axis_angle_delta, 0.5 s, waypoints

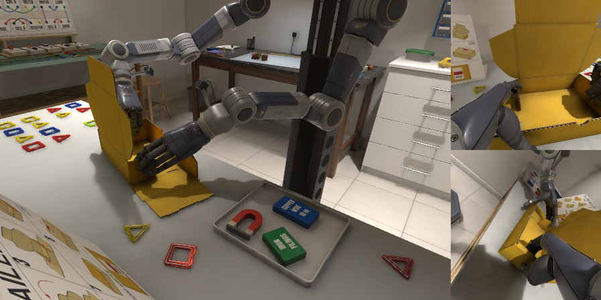R 577 -262 841, 18 -3 -98, 14 99 -1, 3, tips 15 42 121, 22 61 123, 6 60 123, -10 43 56, -22 42 51. L 598 -59 842, 10 -60 -80, -99 -2 -11, 96, tips 14 25 116, 25 -121 114, 0 -123 115, -13 -115 116, -28 -112 96. Base. Camera 961 498 1209, -65 -60 -47, -69 72 3

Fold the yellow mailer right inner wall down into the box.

right position: -0.1 0.0 -1.7; rotation: -0.30 0.66 -0.69 0.7; gripper: 0.0; thumb: 0.2 1.2 -0.4; index: 0.0 -0.2 -0.1; middle: 0.0 -0.5 -0.2; ring: 0.0 0.0 0.0; little: 0.0 0.0 0.0
left position: -0.2 -0.3 -0.5; rotation: -0.20 0.91 -0.36 1.1; thumb: 0.1 0.1 0.0; index: -0.4 0.2 0.1; middle: 0.4 0.2 0.1; ring: 0.0 0.0 0.0; little: 0.0 0.0 0.1
base: 0.0 0.0 0.0
